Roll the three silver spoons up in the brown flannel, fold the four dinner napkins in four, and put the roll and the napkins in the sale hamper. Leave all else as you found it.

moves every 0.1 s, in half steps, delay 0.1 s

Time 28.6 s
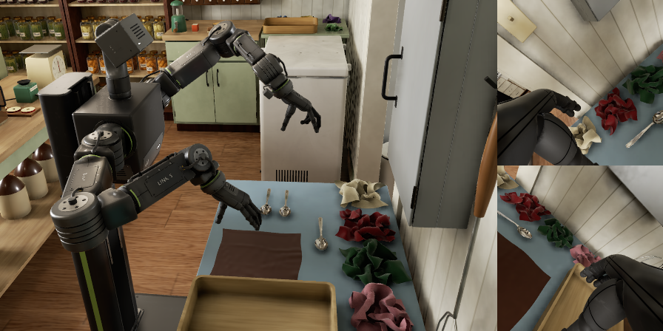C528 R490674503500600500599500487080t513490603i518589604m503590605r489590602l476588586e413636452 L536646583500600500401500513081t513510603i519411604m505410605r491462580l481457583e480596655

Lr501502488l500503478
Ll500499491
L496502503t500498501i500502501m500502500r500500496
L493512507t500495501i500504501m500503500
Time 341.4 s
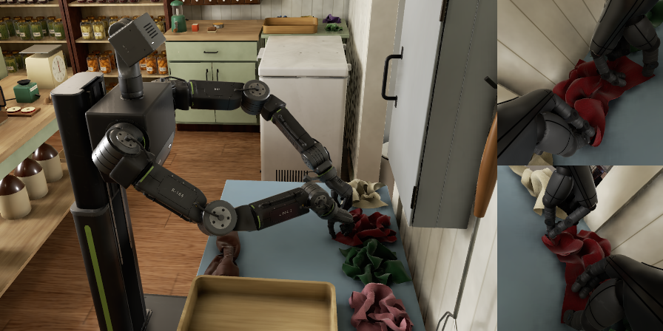C528 R566726559503600501592496538023t512522605i520557605m505557605r492534555l482533550e474681519 L572723586505600497415506552000t512462603i521459605m503459605r492465551l482467546e502643645

Rt501499500
Rt500505500i500496500m500496500
hold
Ri500495500m500496500
Rt500505500i500495500m500496500
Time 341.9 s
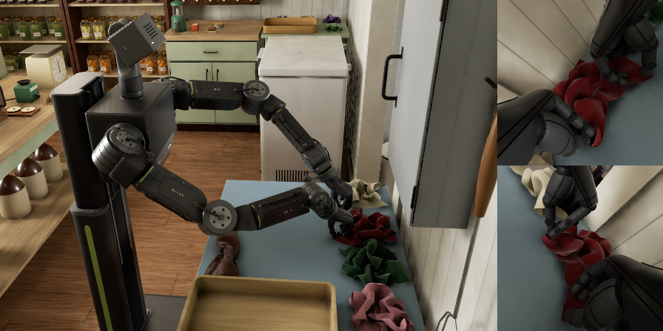C528 R565726559503600501592497538017t512524605i520554605m505554605r492534555l482533550e474681519 L572723586505600497415506552000t512462603i521459605m503459605r492465551l482467546e502644645

Rt500505500i500495500m500496500
Rt500505500i500495500m500496500
Rt500506500i500495500m500496501
Rt501506500i500494500m500496501 Lm501501500
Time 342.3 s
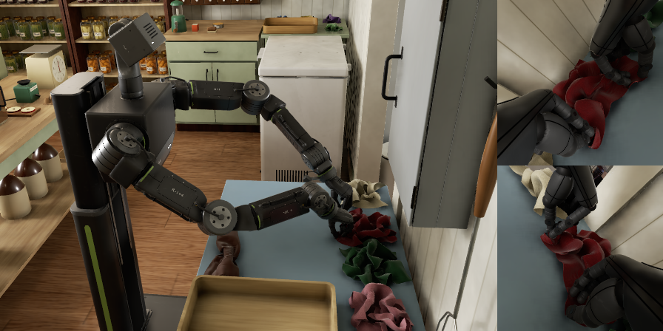C528 R566726559503600501592497538008t512528605i520549606m505550605r492534555l482533550e474681519 L572723586505600497415506552000t512462603i521459605m503459605r492465551l482467546e502644645

Rt501506500i500494500m500495500
Rt501506499i500494499m500494499
Rt501507499i499493498m500494499
Rt501505499i499493498m500493499
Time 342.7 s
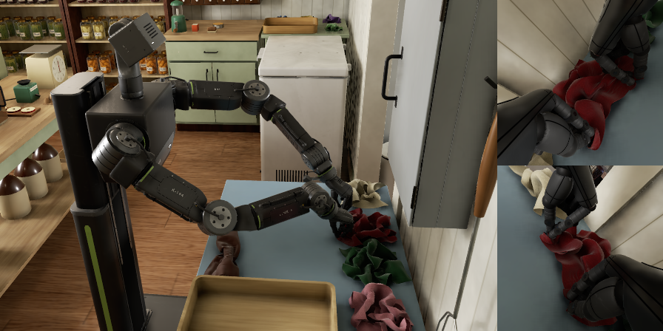C528 R566726559503600501592496538000t512532605i521544606m506546606r492534555l482533550e474681519 L572723586505600497415506552000t512462603i521459605m504459606r492465551l482467546e502644645

Rt501506498i498497499m500497498
Rt501512496i498495498m499494497r500500499 Lm500500499
Rt502518494i497493497m499492496r500500497l501500498
hold
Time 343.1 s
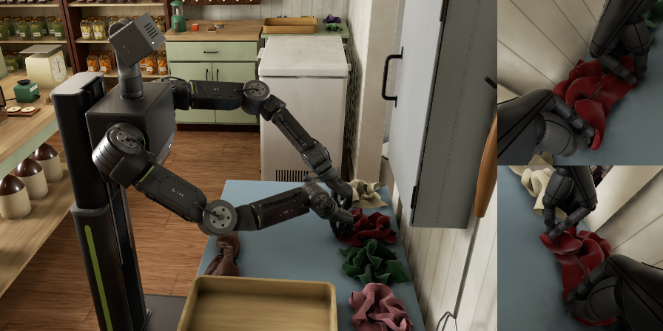C528 R566726559503600501592496538000t512532606i520541605m506545606r492534555l482533549e474681519 L572723586505600497415506552000t512462603i521459605m504458605r492465551l482467546e502644645

hold
Rr500500498l501500498
Rr500500498
Rr500500498l500500498
Rr500500498l500500498 Lt500499499m499500500
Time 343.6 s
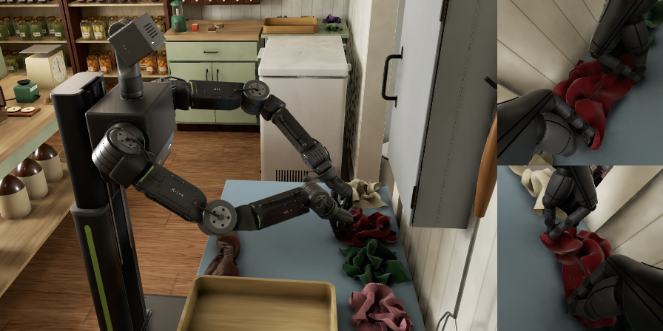C528 R566726559503600501592496538000t512532606i519536603m506544606r492533551l483533546e474681519 L572723586505600497415506552000t512462603i521459605m504458605r492465551l482467546e502644645

Rr500500498
Rr500500498l500501498
R498502498t503521493i499497499m498491496r500501498 L496496501t500499499i501500500l500500501
R498498498 L496494501t500503500i501497501m500497501r500500502
R498494498t503521492m498491495l500501499 L494490503t500509501i501492501m500493501
R498488498r499501499 L492486503500500498500t500510501i501491501m501491501l500500501
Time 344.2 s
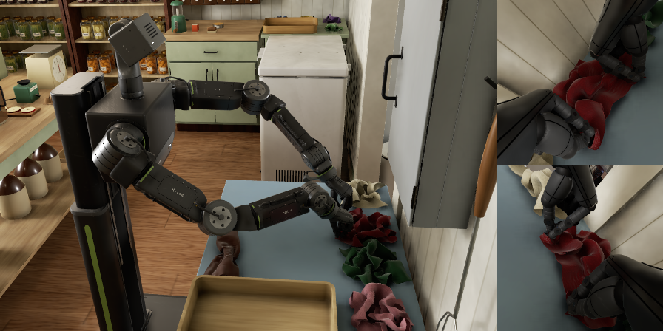C528 R566726559503600502592496538000t511532606i519537604m505544606r492534548l482534544e474681519 L572723586505600497415506552000t512463602i521458605m503458605r492465551l482467547e502643645

R496482497t503521492 L491482505t500508501i501491501r500500502l500500501
R493476495500500498500r499501499l500501500 L489478508t500505501i500494500m501495500l500500501
R487472492501500496500r500501500 L489476508498500498500t500504501i500493500m501496500r500500502l500500501
R480470488 L489476508i499493500l500500501
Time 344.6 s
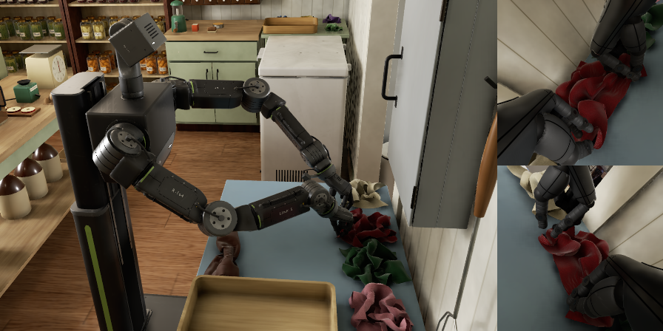C528 R565724559503600501592496538000t511536605i519537604m503544606r491535547l482535543e474681518 L571721587506600497415506552009t512473603i521453607m504449606r492466554l482467548e502642647

R476468485503500494500r500501500 L489478508498500498500t500503500i499496498m501497500l500500501
R469468480503500492500 L489478508i500494498r500501501l500500501
R469468480505500489500 L489478506t501502500i500495498m501499499
R467470478505500491500 L489478506500500498500t501502500i500494499m500498499
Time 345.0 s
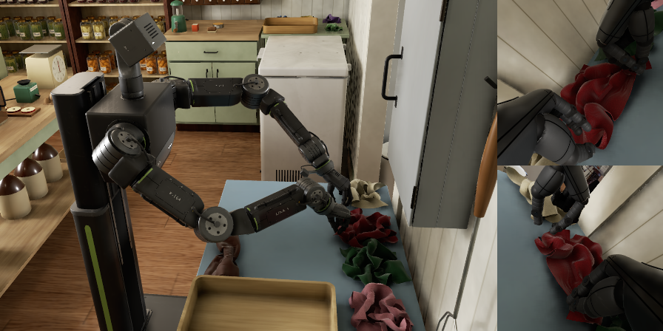C528 R563720557507600503592493538000t511536605i519538604m503544606r492536547l482535543e472683513 L570717588507600496415508552016t512476604i520449606m505445606r492466555l482467549e501640650

R469472480503500492500 L491482505t501504501i500495500m500496500l501500501
R474476483503500494500 L491486505
R480482486 Lm500498500
R487490492502500498500 L494494503i500499500
